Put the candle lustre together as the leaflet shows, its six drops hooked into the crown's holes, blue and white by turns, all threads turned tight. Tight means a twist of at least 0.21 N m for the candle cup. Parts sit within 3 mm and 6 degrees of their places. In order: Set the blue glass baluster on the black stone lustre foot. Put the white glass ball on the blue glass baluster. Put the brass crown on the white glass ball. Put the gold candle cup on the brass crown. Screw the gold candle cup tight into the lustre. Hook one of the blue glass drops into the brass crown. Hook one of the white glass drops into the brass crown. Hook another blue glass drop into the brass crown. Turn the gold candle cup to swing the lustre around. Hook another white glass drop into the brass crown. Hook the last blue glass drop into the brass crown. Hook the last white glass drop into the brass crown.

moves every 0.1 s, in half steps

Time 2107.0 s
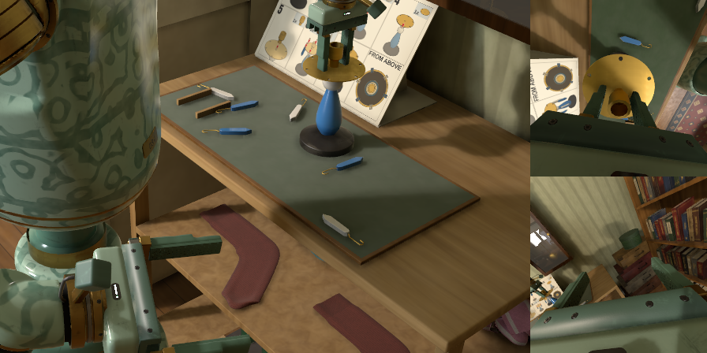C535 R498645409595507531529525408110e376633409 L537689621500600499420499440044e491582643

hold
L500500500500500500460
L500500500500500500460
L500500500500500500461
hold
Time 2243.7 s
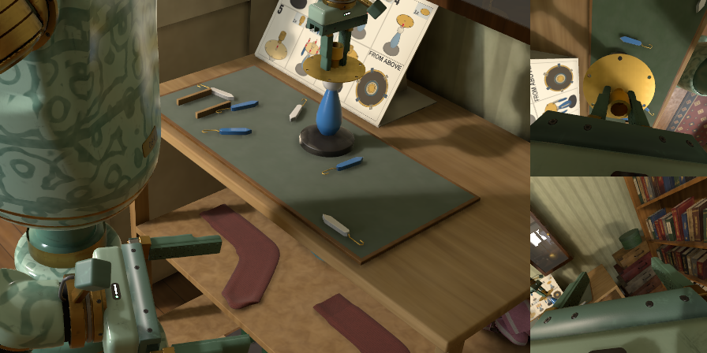C535 R498645409595507531529525408110e376632409 L537689621500600499420500440029e491582642

hold
hold
L498500500500500500460
L498500500500500500460
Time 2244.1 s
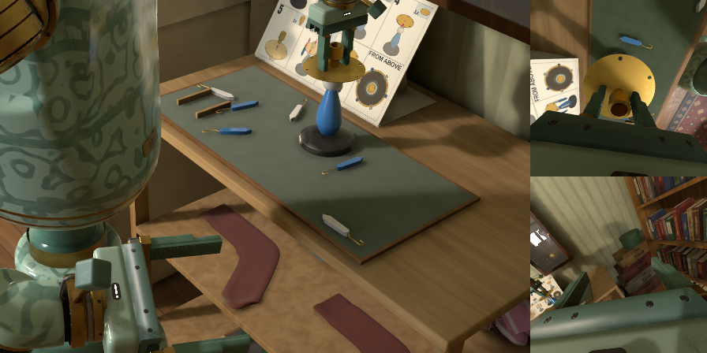C535 R498645409595507531529525408110e376632409 L537689621500600499420500440039e491582642

L498500500500500500461
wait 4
L500502500
hold
hold
hold
L500502500500500500515
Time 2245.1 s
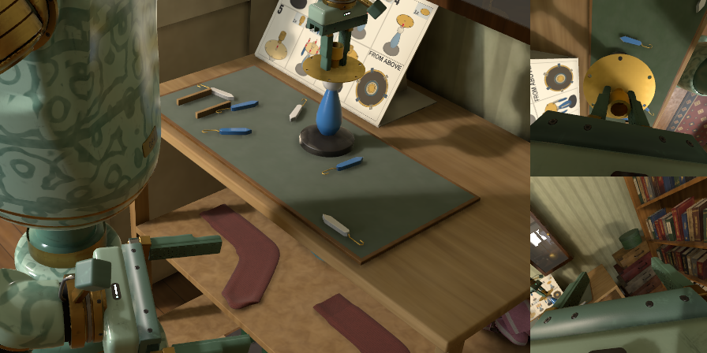C535 R498645409595507531529525408110e376632409 L537689621500600499420500440029e491582642

hold
L500500502
hold
L500500500500500500460
L500500500500500500460
